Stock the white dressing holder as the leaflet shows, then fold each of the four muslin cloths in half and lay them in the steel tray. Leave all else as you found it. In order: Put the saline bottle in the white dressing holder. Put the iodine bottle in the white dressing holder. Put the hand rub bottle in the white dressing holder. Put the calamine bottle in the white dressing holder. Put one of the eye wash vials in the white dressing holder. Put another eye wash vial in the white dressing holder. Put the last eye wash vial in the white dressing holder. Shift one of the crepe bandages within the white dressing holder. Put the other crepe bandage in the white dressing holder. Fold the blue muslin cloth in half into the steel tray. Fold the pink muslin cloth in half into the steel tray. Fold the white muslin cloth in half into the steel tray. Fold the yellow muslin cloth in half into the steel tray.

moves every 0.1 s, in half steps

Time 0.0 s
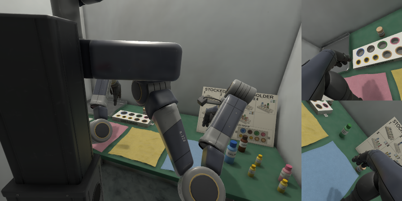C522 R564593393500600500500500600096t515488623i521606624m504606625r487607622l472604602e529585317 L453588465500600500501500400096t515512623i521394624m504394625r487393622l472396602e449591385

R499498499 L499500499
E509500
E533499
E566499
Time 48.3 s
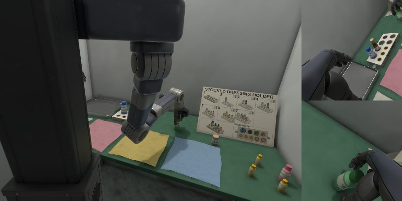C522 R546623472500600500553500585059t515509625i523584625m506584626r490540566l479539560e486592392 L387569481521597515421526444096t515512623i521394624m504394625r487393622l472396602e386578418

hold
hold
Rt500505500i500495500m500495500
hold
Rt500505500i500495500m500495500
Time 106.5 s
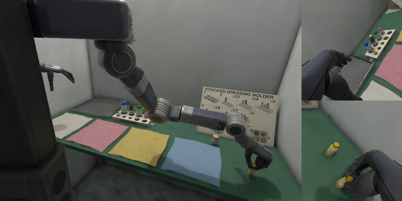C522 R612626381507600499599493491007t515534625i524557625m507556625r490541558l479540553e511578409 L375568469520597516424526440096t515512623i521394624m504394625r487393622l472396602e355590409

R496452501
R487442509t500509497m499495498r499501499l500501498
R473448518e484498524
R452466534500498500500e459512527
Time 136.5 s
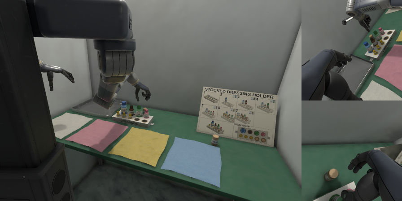C522 R489605517501600499591500542048t515515624i524578625m506578625r490540566l479539559e446572430 L375568468521597516425526440096t515512623i521394624m504394625r487393622l472396602e355589408

R530520539502476502500
R519536525502486502500
R509544513
R503546504
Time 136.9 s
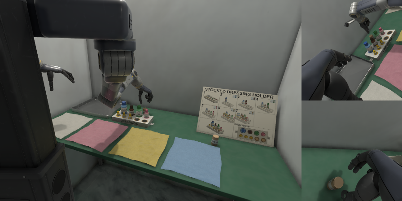C522 R492612522500600500586500550048t515515624i524578625m506578625r490540566l479539559e451572432 L375568469520597516425526440096t515512623i521394624m504394625r487393622l472396602e355589408

R502548500
R500544500
R500526500
R502508500500500500500
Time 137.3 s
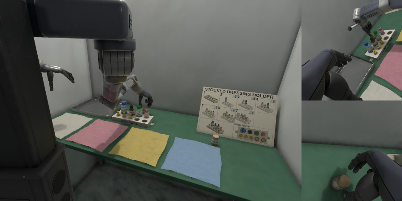C522 R493620523500600500587500550048t515515624i524578625m506578625r490540566l479539559e453573431 L375568469520597516425526440096t515512623i521394624m504394625r487393622l472396602e355589408

R502498498
hold
R500500498
R500512498
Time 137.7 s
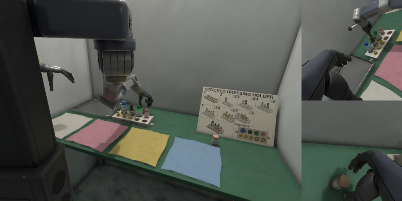C522 R493620523500600500586500550048t515515624i524578625m506578625r490540566l479539559e453573432 L375568468521597516425526440096t515512623i521394624m504394625r487393622l472396602e355589408

R502524498502500498500
R502530498
R500528498
R500516498
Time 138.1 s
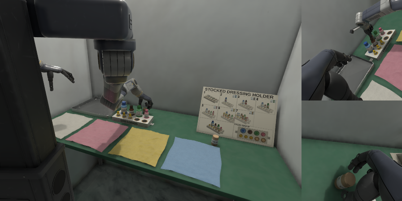C522 R493627523501600500586499550048t515515624i524578625m506578625r490540566l479539559e454574431 L375568469520597516425526440096t515512623i521394624m504394625r487393622l472396602e355589408

hold
hold
Rt500505500i500496500m500496500
Rt500506500m500495500
Ri500496500m500495500
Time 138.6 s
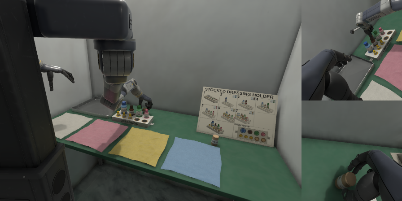C522 R493627523501600500586499550040t515520624i524575625m506574625r490540566l479539559e454574431 L375568469520597516425526440096t515512623i521394624m504394625r487393622l472396602e355589408

Rt500504500i500496500m500495500
Rt500504500i500496500m500495500
Ri500496500m500495500
Rt500504500i500496500m500495500
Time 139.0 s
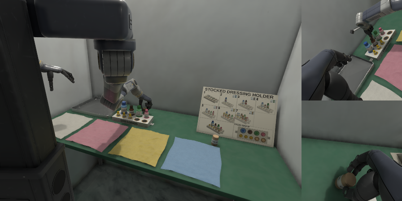C522 R493627523501600500586499550030t515524624i523570625m506568625r490540566l479539559e454574431 L375568469520597516425526440096t515512623i521394624m504394625r487393622l472396602e355589408

Rt500504500i500496500m500495500
Rt500504500i500496500m500495500
Rt500504500i500496500m500495500
Rt500505500i500496500m500495500
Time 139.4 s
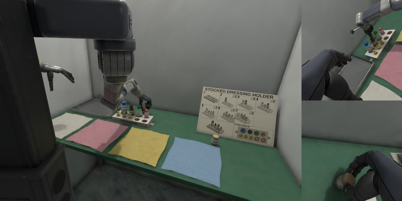C522 R493627523501600500586499550022t515527625i524565625m506563626r490540566l479539559e454574431 L375568469521597516425526440096t515512623i521394624m504394625r487393622l472396602e355589408

Rt500505500i500496500m500494500
Rt500506499i500496500m500494499
Rt500507499i500495500m500493499
Ri500495500m500493499
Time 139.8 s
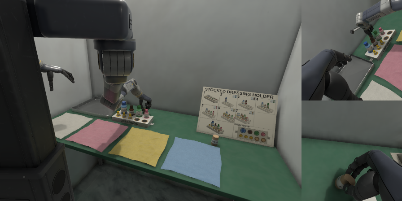C522 R493627523501600500586499550015t515530625i524561626m507559626r490540566l479539559e454574431 L375568469521597516425526440096t515512623i521394624m504394625r487393622l472396602e355589408

Rt500504500i500495500m500493499
Rt500501500i500494500m500493499
Ri500493499m500492498
Ri500493500m499492499
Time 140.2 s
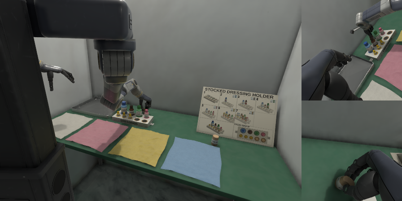C522 R493627523501600500586499550013t515527626i524555626m507554627r490540566l479539559e454574431 L375568469521597516425526440096t515512623i521394624m504394625r487393622l472396602e355589408

Ri499493500m499492499
Ri499492498m499497498
Rt500512498i499495498m499495497
Rt501517496i498494498m499493496r500500498l500501498
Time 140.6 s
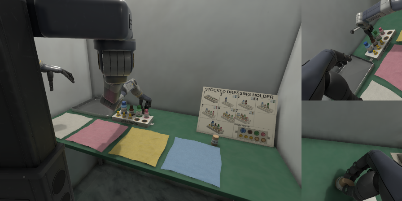C522 R493627523501600500586499550010t515526626i525551626m506552626r490540566l479539559e454574431 L375568469520597516425526440096t515512623i521394624m504394625r487393622l472396602e355589408

Rt501522494i497493497m499490495r500500497l501500497
Rr500500497l501500497
Rr500500497l501500498
Rr500500497l500500498
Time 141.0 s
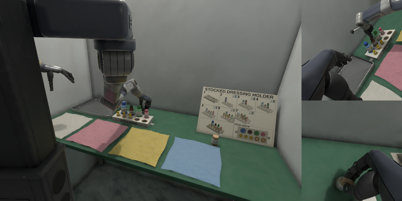C522 R493627523501600500586499550008t515529625i523551626m506552626r490540562l479539556e454574431 L375568469521597516425526440096t515512623i521394624m504394625r487393622l472396602e355589408

Rr500500497l500500498
Rr500500497l500500498
Rm500491496
Rt501514496i499498498m500496497r500500501l501500500
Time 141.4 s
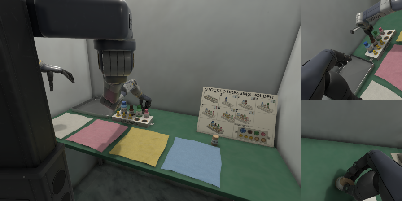C522 R493627523501600500586499550008t515529625i523552626m506552627r490540559l479539553e454574431 L375568469520597516425526440096t515512623i521394624m504394625r487393622l472396602e355589408

Rt501505498i500507500m500506498r500501503l500500503
Rt500500499i500513500m500513499r500499504
Rt500498500i500512500m500512499
Rt500498500i500509499m500509499r500499503l500500502
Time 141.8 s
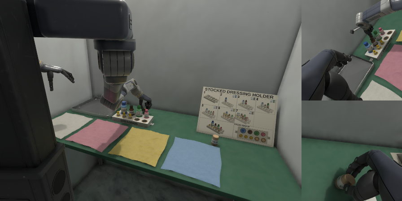C522 R493627523501600500586499550022t515528624i524565626m506565625r490539563l479539556e454574431 L375568469520597516425526440096t515512623i521394624m504394625r487393622l472396602e355589408

Ri500503500m500503500
Rm500499500l500500502
Ri500498500r500501501l500500502
Rm500499500r500501501
Ri500499500
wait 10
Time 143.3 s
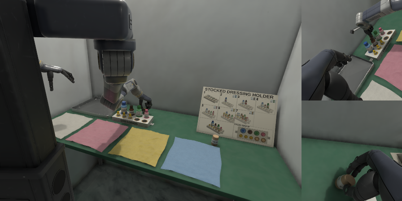C522 R493627523501600500586499550023t515528624i524566626m506566625r490540566l478539559e454574431 L375568469520597516425526440096t515512623i521394624m504394625r487393622l472396602e355589408

hold
hold
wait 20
R502492498e493496504
R502484498e491494504
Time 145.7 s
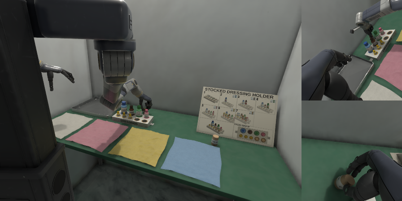C522 R493626523501600500586499550023t515528624i524566626m506566625r490540566l478539559e453574431 L375569469520597516425526440096t515512623i521394624m504394625r487393622l472396602e355590408

R500480498
R500482498
R500488498
hold
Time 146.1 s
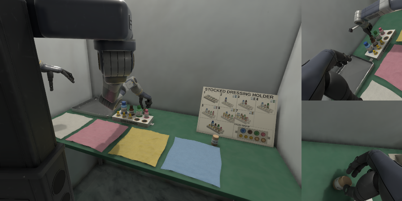C522 R493623523501600500586499550023t515528624i524566626m506566625r490540566l478539559e452573431 L375568469521597516425526440096t515512623i521394624m504394625r487393622l472396602e355590409

hold
R502500498
Rt500496500i500504500m500504500
Rt500492500i500509500m500508500
hold
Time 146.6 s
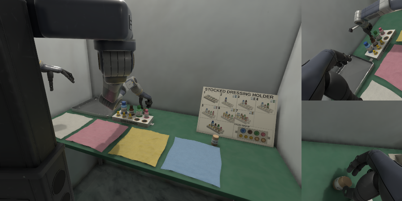C522 R493623523501600500586499550034t515522624i524572626m506572625r490540566l478539559e452573431 L375568469521597516425526440096t515512623i521394624m504394625r487393622l472396602e355590409

hold
Rm500502500
hold
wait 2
R500510498
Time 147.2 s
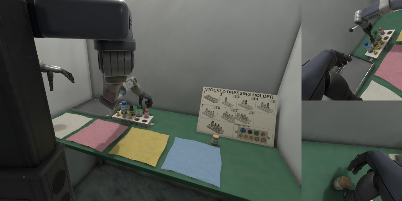C522 R493623523501600500586499550040t515520624i524575626m506575625r490540566l478539559e452573431 L375568469521597516425526440096t515512623i521394624m504394625r487393622l472396602e355590409

R499522496
R501526496
R502524498
hold
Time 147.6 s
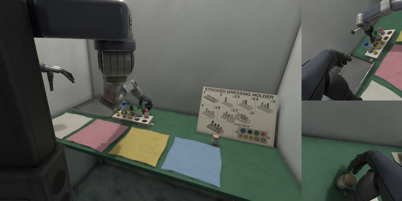C522 R493629523501600500586499550040t515520624i524575626m506575625r490540566l478539559e454574431 L375568469520597516425526440096t515512623i521394624m504394625r487393622l472396602e355590409

R500504498
R500498498502500500500
hold
hold
Rt500505500i500495500m500496500
